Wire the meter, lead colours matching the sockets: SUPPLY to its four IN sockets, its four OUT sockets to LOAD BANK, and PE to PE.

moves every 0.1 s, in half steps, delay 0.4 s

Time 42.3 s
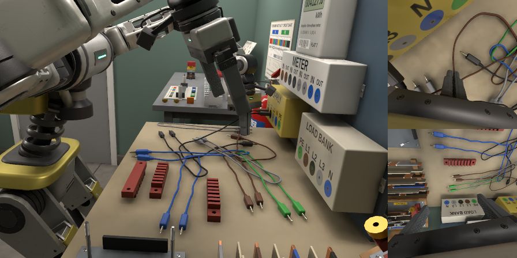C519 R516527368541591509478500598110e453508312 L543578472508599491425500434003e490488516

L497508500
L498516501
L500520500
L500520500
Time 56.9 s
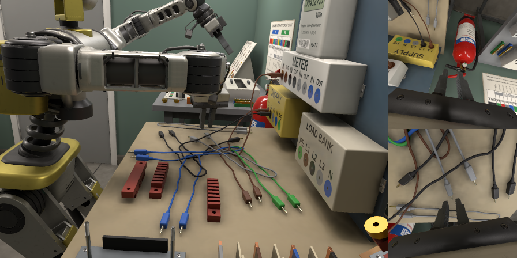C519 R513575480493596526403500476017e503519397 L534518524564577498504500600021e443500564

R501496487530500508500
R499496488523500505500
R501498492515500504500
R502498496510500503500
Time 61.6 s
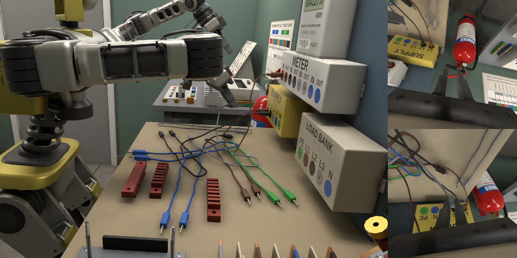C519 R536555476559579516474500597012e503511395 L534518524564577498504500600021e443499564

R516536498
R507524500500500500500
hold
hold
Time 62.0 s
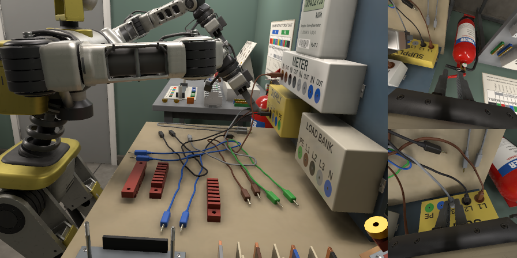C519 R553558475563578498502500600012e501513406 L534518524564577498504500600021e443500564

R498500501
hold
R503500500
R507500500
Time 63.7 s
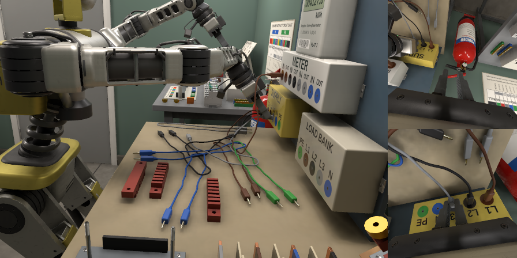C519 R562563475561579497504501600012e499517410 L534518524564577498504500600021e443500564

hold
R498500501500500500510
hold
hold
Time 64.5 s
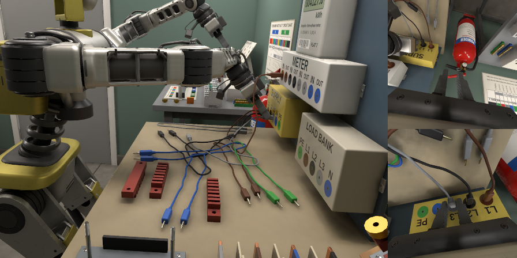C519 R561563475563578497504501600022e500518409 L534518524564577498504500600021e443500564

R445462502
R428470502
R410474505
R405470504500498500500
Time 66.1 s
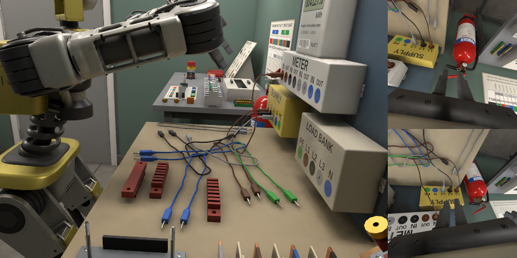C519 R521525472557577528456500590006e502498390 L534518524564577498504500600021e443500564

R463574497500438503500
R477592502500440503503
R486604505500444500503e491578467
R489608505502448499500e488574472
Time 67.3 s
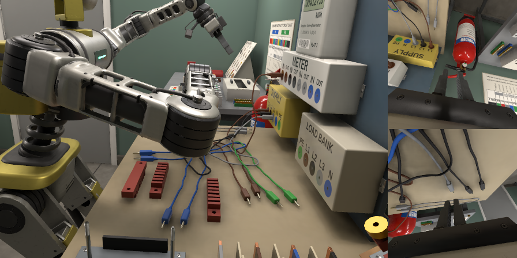C519 R500571470492576564401500487008e500536363 L534518524564577498504500600021e443500564

hold
hold
R501508502500500500519
R501516504500498500500
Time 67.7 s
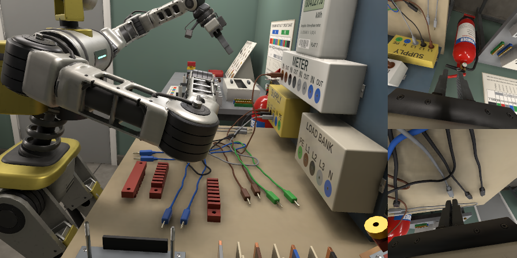C519 R499573470489576564402500482003e499538363 L534518524564577498504500600021e443499564

R500524503
R498528501
R500526500
R500520500
R500510500
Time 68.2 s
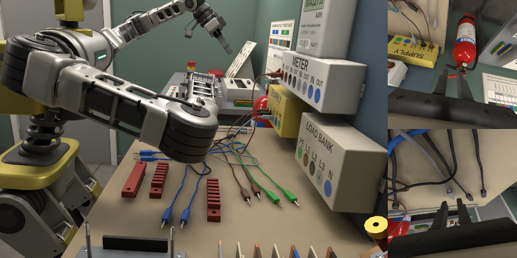C519 R500575470489576563402500482022e499539364 L534518524564577498504500600021e443499564

hold
hold
R500500500500500500479
hold
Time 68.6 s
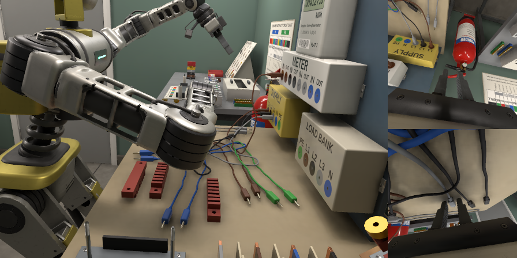C519 R499581470488576563402500482022e498542364 L534518524564577498504500600021e443499564

hold
hold
hold
hold
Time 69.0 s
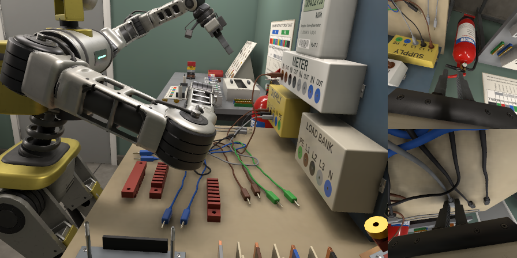C519 R499581470488576563402500482012e498542364 L534518524564577498504500600021e443499564

R502472499500502500500
R506444498500508500500
R513428498500524500500
R519424496500542500500
R523412494500552500500e513442501
R527400490500556500500e514432510
R529394489500558500500e513428515
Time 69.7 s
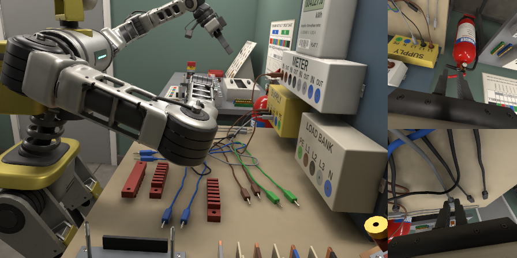C519 R500575470490576564401500484012e499539364 L534518524564577498504500600021e443499564

R531394488501560502500e512424524
R530404484501562502500
R530416476500564500500
R534426459500564500500
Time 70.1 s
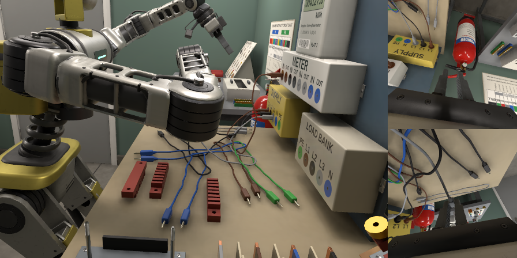C519 R505555469514577563402501520012e502528363 L534518524564577498504500600021e443500564

R539438438500562500500
R546458416500560500500
R548476402500560500500
R548490398500560500500
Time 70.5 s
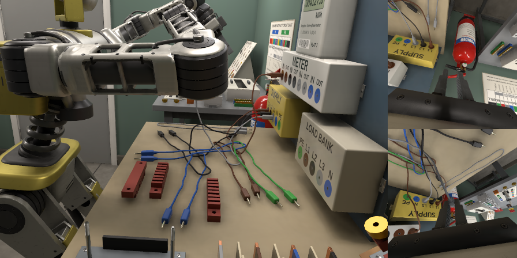C519 R512534465540576551421500562012e503512369 L534518524564577498504500600021e443500564

R548498405498558501500
R560504418498548501500e490494468
R577506433500536500500
R593510451500526500500
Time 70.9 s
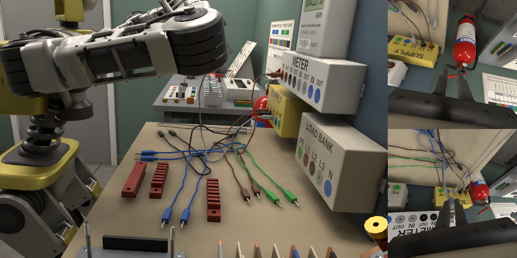C519 R521524448559576528457500590012e501503365 L534518524564577498504500600021e443500564

R597512471500522500500
R582512484499514498500
R557512494
R529508499
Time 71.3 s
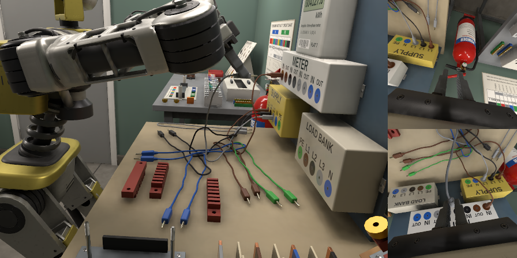C519 R534525429564577505493500600012e499502358 L534518524564577498504500600021e443499564

R510502500
R501500502500500500500
hold
hold
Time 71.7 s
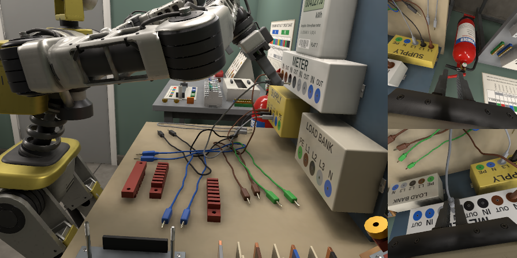C519 R551527425564577497504501600012e500505359 L534518524564577498504500600021e443499564

hold
R503500500
R508500501500500497500
R513500501
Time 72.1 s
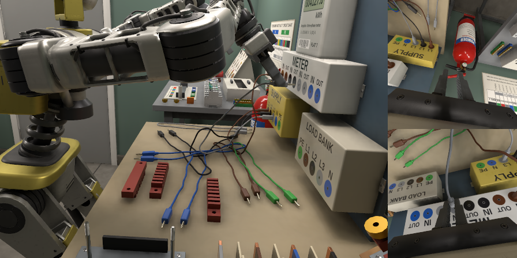C519 R553528425565576497503501600012e500505359 L534518524564577498504500600021e443499564

R516500498
R523500498
R529500499
R532500500e501492509
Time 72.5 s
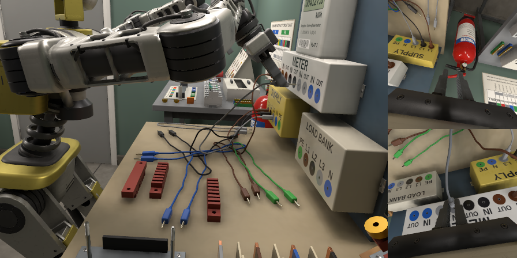C519 R554528425565576497504500600012e500506359 L534518524564577498504500600021e443499564

R532500500e501492509
R527500500
hold
hold
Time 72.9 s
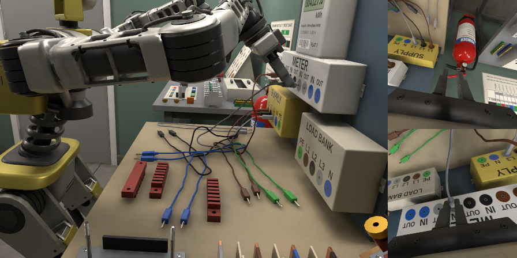C519 R559528425565576497504500600012e500506361 L534518524564577498504500600021e443499564

hold
hold
hold
R510500500
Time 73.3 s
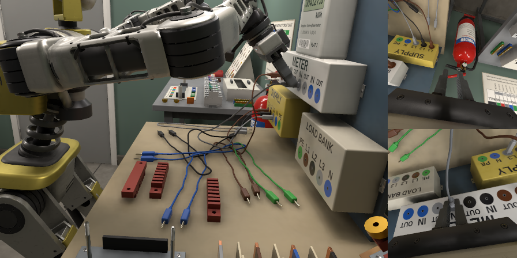C519 R560528425564577497504501600012e500505362 L534518524564577498504500600021e443500564

R500500500
R498500501
hold
hold
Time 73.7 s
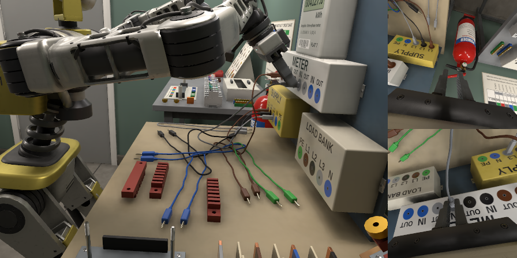C519 R560528425564577497504501600012e500505362 L534518524564577498504500600021e443500564

R498500501500500500510
hold
hold
hold
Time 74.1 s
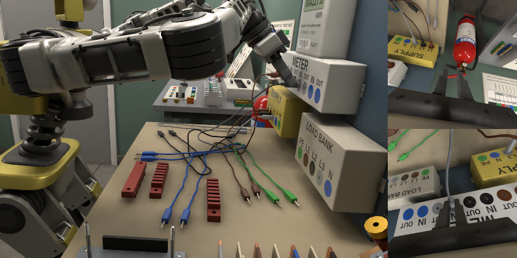C519 R560528425565576497504500600012e500505361 L534518524564577498504500600021e443500564

R497496500
R484480502
R471466504500498500500
R464466515500494500500
R465476530500488500500
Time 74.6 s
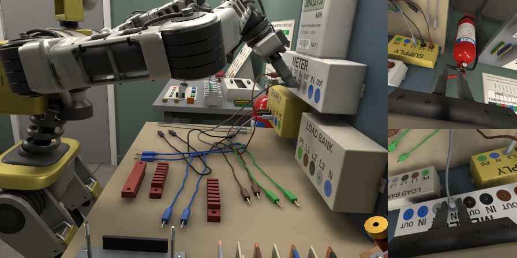C519 R560528425565576497504500600022e500505361 L534518524564577498504500600021e443500564

R467490558500478500500
R469502578498468501491
R470508590500464503500
R470510590501464502496e508502536
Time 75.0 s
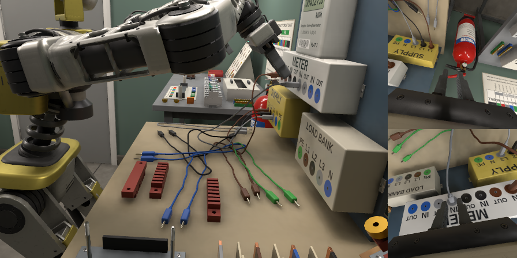C519 R554522426565576499502500600022e500502361 L534518524564577498504500600021e443500564

R469510588500464500500
R470510585500464500500
R471518580501464502500
R473528573501464502497
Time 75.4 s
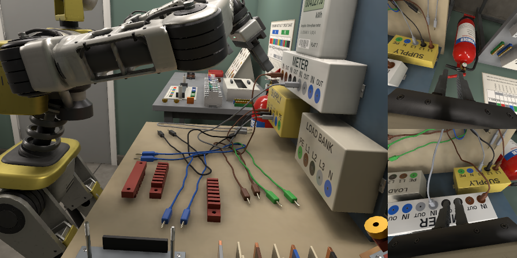C519 R547521441564576512480501598013e501502367 L534518524564577498504500600021e443500564

R477542565500464500500
R480560555500464500500
R486582539500468500500e505548497
R490596527502470499500e503552490
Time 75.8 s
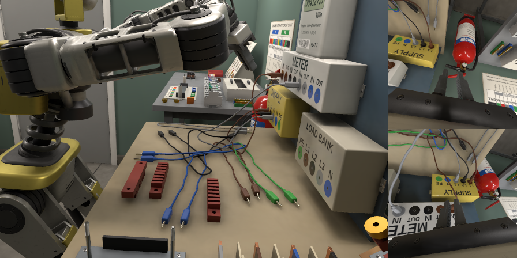C519 R541524460558576529455500589009e503504376 L534518524564577498504500600021e443500564

R496604515502472499500 Le497496500
R499606508500474500500
R499604506500474500500
R499600506500476500500
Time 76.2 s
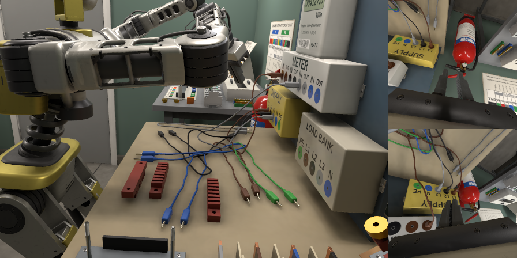C519 R536537472548577543433500574003e504512379 L534518524564577498504500600021e443499564

R500580503500480500500
R498556501500486500500
R498528501
hold
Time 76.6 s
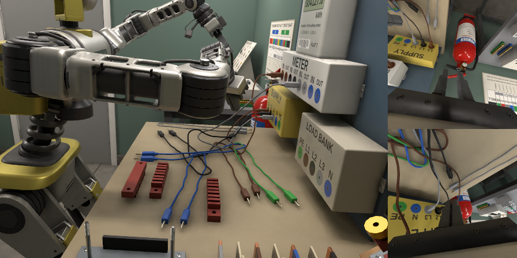C519 R536560475539576552419501559003e504526375 L534518524564577498504500600021e443499564

hold
hold
hold
hold
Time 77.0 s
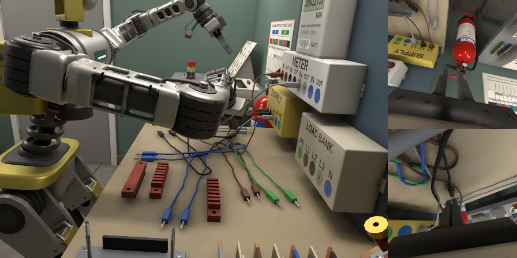C519 R536573475533576556413501550003e503533374 L534518524564577498504500600021e443499564

R501498502
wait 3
R499506506500508500519
R500512510500516500500
R500520507
R501526502
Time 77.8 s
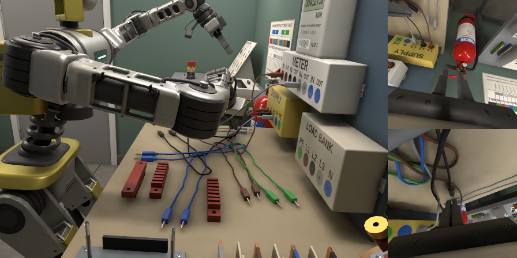C519 R536573476533576556414501550003e503533374 L534518524564577498504500600021e443499564

R500526500
R500520500
R500510500
hold
